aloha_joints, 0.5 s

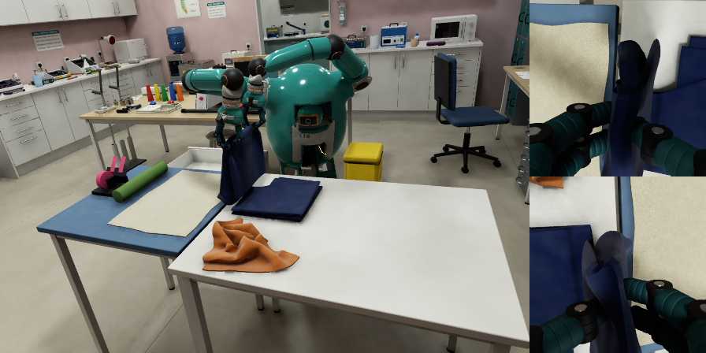R joints 120 84 -88 93 -77 105 -28, 477 -382 1057, -11 -20 -97, -46 -86 23, 4, tips 0 -10 143, 12 9 145, -12 13 145. L joints 151 4 -95 64 -36 68 143, 308 -288 1061, -11 -22 -97, 46 86 -24, 4, tips 0 13 144, 12 -7 146, -12 -8 145. Torso joints 436. Base. Camera 1694 -346 1476, -91 6 -41, 11 99 -10
[2.635, 0.067, -1.654, 1.113, -0.628, 1.185, 2.490, 0.03, 0.000, 0.013, 0.144, 0.012, -0.007, 0.146, -0.012, -0.008, 0.145, 2.097, 1.465, -1.532, 1.632, -1.341, 1.839, -0.488, 0.03, 0.000, -0.010, 0.143, 0.012, 0.009, 0.145, -0.012, 0.013, 0.145, 0.436, 0.000, 0.000, 0.000]

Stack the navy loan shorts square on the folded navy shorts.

[2.541, 0.206, -1.702, 1.342, -0.675, 1.011, 2.477, 0.00, 0.000, -0.018, 0.126, 0.012, 0.017, 0.132, -0.012, 0.015, 0.133, 2.046, 1.313, -1.557, 1.590, -1.374, 1.813, -0.399, 0.00, 0.000, 0.016, 0.127, 0.012, -0.014, 0.134, -0.012, -0.009, 0.134, 0.436, 0.000, 0.000, 0.000]
